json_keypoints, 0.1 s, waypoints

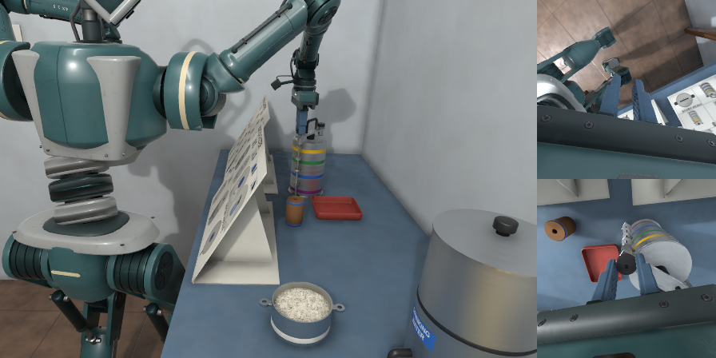R 381 -439 237, 1 0 -100, 95 30 1, 26. L 281 110 321, -1 0 -100, 80 -59 -1, 18. Base. Camera -747 -479 521, 92 11 -38, 14 -99 5
{"right": {"points": [379.9, -438.6, 357.3, 359.1, -445.7, 237.2, 402.8, -431.7, 237.5]}, "left": {"points": [281.6, 109.6, 441.3, 296.2, 98.7, 321.2, 265.8, 121.2, 321.4]}, "base": [0.0, 0.0, 0.000]}

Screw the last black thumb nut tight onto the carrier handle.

{"right": {"points": [379.2, -440.1, 354.7, 362.8, -435.6, 234.7, 396.4, -441.8, 234.7]}, "left": {"points": [282.7, 109.7, 440.8, 297.2, 98.9, 320.7, 266.8, 121.3, 320.9]}, "base": [0.2, 0.1, 0.000]}
